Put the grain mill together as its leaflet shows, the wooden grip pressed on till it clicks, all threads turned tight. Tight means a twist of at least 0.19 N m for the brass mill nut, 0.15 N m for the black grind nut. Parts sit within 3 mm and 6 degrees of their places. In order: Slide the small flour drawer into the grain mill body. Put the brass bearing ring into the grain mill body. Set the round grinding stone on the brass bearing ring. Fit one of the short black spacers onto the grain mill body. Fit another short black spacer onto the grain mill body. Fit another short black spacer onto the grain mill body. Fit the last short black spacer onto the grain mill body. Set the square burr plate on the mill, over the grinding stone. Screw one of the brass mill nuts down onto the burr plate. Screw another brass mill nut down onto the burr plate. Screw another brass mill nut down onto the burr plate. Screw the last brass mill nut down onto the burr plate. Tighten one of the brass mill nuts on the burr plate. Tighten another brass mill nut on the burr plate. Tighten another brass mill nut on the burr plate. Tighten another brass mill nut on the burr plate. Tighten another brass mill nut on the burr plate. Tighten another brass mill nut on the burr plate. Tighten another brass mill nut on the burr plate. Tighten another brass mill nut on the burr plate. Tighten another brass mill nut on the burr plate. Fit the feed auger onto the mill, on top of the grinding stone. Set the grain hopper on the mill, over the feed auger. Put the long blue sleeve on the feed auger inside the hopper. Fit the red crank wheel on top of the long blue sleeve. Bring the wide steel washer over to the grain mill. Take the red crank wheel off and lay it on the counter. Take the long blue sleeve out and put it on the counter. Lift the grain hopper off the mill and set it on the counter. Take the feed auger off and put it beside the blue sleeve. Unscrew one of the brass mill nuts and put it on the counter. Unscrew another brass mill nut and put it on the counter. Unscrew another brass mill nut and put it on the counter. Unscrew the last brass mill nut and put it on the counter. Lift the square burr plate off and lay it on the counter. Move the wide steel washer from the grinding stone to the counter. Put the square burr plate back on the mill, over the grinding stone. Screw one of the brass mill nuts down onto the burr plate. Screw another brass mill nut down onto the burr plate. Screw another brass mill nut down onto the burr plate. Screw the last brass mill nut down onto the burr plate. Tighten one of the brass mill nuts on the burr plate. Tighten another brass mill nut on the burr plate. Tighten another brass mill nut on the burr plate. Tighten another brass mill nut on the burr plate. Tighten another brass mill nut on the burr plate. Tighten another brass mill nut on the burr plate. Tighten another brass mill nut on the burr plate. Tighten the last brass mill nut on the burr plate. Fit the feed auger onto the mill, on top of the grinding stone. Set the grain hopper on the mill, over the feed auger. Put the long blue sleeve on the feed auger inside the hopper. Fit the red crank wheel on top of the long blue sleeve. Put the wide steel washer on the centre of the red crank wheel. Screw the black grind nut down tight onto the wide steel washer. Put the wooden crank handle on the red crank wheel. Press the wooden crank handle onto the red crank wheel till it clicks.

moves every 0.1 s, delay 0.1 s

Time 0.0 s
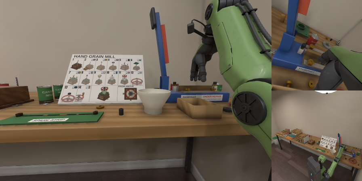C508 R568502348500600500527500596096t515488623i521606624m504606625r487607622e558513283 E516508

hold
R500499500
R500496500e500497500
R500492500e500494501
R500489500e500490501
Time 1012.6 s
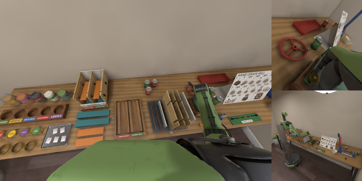C558 R629669339502600496593500536014t515526624i515567625m506544574r490540566e595617258 E500558

Ri501495500
Ri501494500
Ri501494500
Ri501493500
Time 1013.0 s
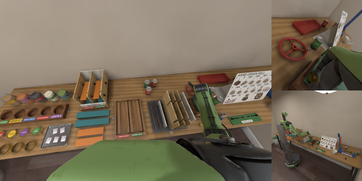C558 R629669339502600496593500536013t515525625i515563626m506544574r490540566e595617258 E500558

Rt500504499i500494498
Rt501518495i503483493m500500498r500500498
Rt502529490i505472487m500500497r500500497
Rt504534486i507467483m500500497
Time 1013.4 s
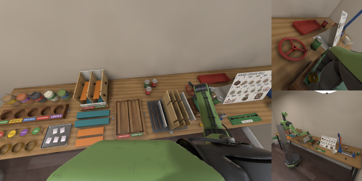C558 R629669339502600495593500536011t515526624i515560626m506544574r490540565e595617258 E500558

R498502501497494499500t505533487m500500497r500500497
R497502503494487498500t508530488m500500497r500500497
R495502504492483497500m500500497
R494502504492482496500t509529488m500500497r500500497
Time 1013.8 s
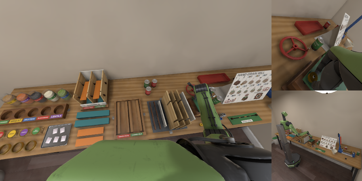C558 R629669339504600492590500544005t511531623i516558625m507544570r490540561e595617258 E500558

R494502504493482496500
R494502504494482496500m500500497r500501497
R493502504494481495500
R493502504494481495500t507529488i506469484m500500497
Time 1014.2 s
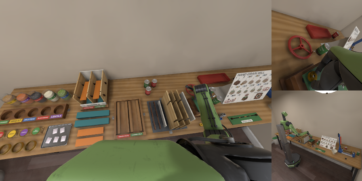C558 R629669339514598484577500564005t514531623i516558625m507544567r490540558e594618257 E500558

R493502504494481495500r500501499
R492502503495481494500
R492503502496482494500m500501498r500501499
R492503502496482494500
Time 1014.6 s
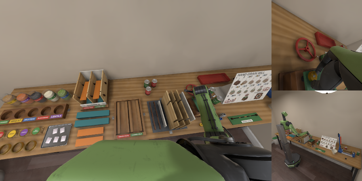C558 R629669339529594481555500584005t514531623i516559625m507544564r490542556e595618253 E500558

R492503501496482493500
R492503500496482493500
R492503500497482492500
R491503499497482492500
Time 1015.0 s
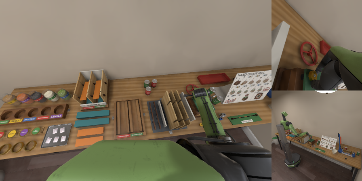C558 R629669339541590485535500594005t514532623i516559625m507545562r490542556e595618250 E500558

R492503499498487494500
hold
R493502500499498500500
hold
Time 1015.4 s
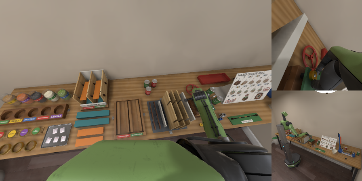C558 R629670339551586491518500598005t515532623i516559625m507545562r490542556e596618247 E500558

R498499500500500500500
hold
hold
hold
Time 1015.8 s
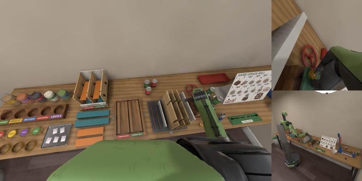C558 R630669339551586491519500598004t516532623i516558625m507545562r490542556e597618246 E500558

hold
R499499500500500500500
Rt505527489r500501500
hold
Rt504524489i506473485
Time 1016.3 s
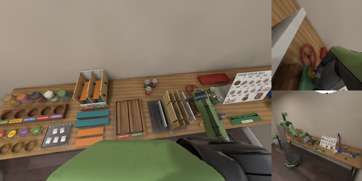C558 R631670338551585490519500598000t515540621i517552623m507545562r490543556e597618246 E500558

Rt504520490i505475486
R492498502
Ri506475486
hold
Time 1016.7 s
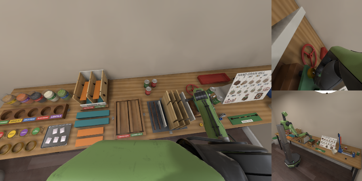C558 R631670339551585490519500598000t512543620i517551623m507545562r490543556e597618247 E500558

Rt505513493i505481490m500500502r500499501
Rt503497499i501500498m500497504r500498505
Rt502481503i499518503m499499509r500497507
Rt502477504i499523503m499499509r500499505
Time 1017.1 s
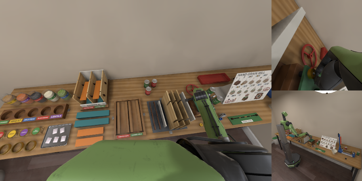C558 R631670339551585490519500598000t512539620i517556624m507543567r490541560e597618247 E500558

Rt504478504i499521502r500499506
Rt502490502i499514501
Rt501499501i499502500m500500502
Rt500503500i500497500
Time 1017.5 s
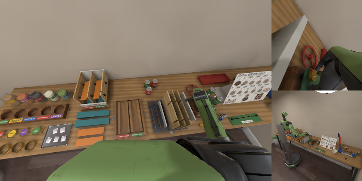C558 R630669339551585491519500598026t515519624i515577626m506543573r490540566e598618246 E500558

R496501500500504503500t500504500i500495499
R489501502501509506500
R489500503502513508500
R496500503502515508500t501501500
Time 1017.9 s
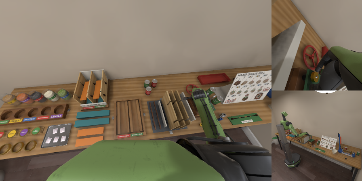C558 R627670339545588487527500596020t514522624i516572626m506543574r490540566e596619248 E500558

R501500502503516508500t501501500
R503499501503517507500
R502499500504517507500
R501499500504517506500
